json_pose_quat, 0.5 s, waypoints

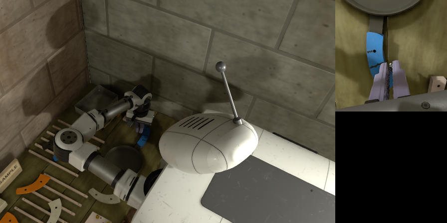R 540 -345 53, 1 1 -100, 96 28 1, 7. Base. Camera 84 434 1237, 26 -60 -76, -87 -49 9
{"arm": {"position": [0.540, -0.345, 0.053], "rotation": [0.000, 0.602, 0.799, 0.006], "gripper": 0.007}, "base": [0.000, 0.000, 0.000]}

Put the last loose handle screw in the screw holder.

{"arm": {"position": [0.631, -0.393, 0.054], "rotation": [0.002, 0.601, 0.799, 0.006], "gripper": 0.000}}
